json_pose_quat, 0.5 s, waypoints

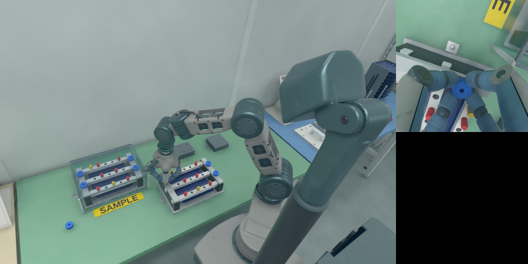R 454 146 93, 0 0 -100, 90 -44 0, 21, tips 0 -20 158, 20 0 158, 0 20 157, -21 0 157. Base. Camera -150 453 921, 62 -45 -64, -52 -85 10
{"arm": {"position": [0.454, 0.146, 0.093], "rotation": [0.000, 0.849, 0.528, -0.003], "gripper": 0.021, "thumb": [0.000, -0.020, 0.158], "index": [0.020, 0.000, 0.158], "middle": [0.000, 0.020, 0.157], "ring": [-0.021, 0.000, 0.157]}, "base": [0.000, 0.000, 0.000]}

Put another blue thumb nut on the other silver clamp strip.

{"arm": {"position": [0.455, 0.146, 0.093], "rotation": [0.000, 0.999, -0.053, -0.003], "gripper": 0.006, "thumb": [0.000, -0.013, 0.155], "index": [0.012, 0.001, 0.154], "middle": [-0.001, 0.010, 0.153], "ring": [-0.012, 0.001, 0.153]}}
